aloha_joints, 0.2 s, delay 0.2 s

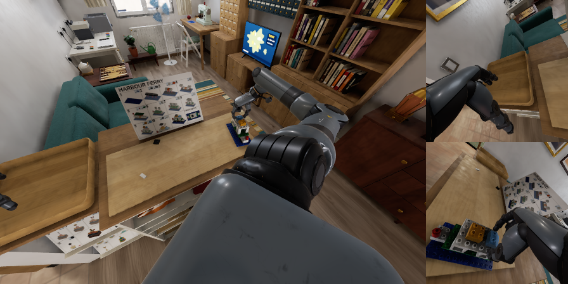R joints -33 67 35 76 110 -76 -75, 299 -675 125, 2 1 -100, 83 56 3, 28, tips 17 16 123, 26 76 125, 6 44 75, -13 40 67. L joints 47 39 -34 115 35 -100 55, 596 107 312, 0 0 -100, -100 0 0, 96, tips 17 13 122, 29 -106 123, 6 -107 125, -18 -107 121. Torso joints 758. Base. Head -58 51. Camera 91 -65 658, 34 -53 -78, -85 -53 0
[0.828, 0.679, -0.600, 2.012, 0.606, -1.738, 0.961, 1.00, 0.017, 0.013, 0.122, 0.029, -0.106, 0.123, 0.006, -0.107, 0.125, -0.018, -0.107, 0.121, -0.573, 1.176, 0.611, 1.328, 1.924, -1.324, -1.306, 0.29, 0.017, 0.016, 0.123, 0.026, 0.076, 0.125, 0.006, 0.044, 0.075, -0.013, 0.040, 0.067, 0.758, 0.000, 0.000, 0.000, -1.007, 0.888]

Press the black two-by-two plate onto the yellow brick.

[0.828, 0.679, -0.601, 2.011, 0.606, -1.738, 0.961, 1.00, 0.017, 0.013, 0.122, 0.029, -0.106, 0.123, 0.006, -0.107, 0.125, -0.018, -0.107, 0.121, -0.646, 1.217, 0.706, 1.376, 1.962, -1.358, -1.252, 0.29, 0.017, 0.016, 0.123, 0.026, 0.077, 0.125, 0.006, 0.044, 0.074, -0.013, 0.040, 0.067, 0.758, 0.000, 0.000, 0.000, -1.007, 0.888]
